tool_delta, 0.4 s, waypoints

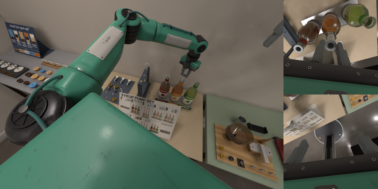R 350 121 206, 0 100 0, 82 0 -58, 110. L 293 488 515, 1 100 -1, 64 -1 -77, 27. Base. Head 35 54. Camera 831, 0 82 58, 100 0 0

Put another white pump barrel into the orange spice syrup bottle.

R500500500 L501501509500500500473 B500500500
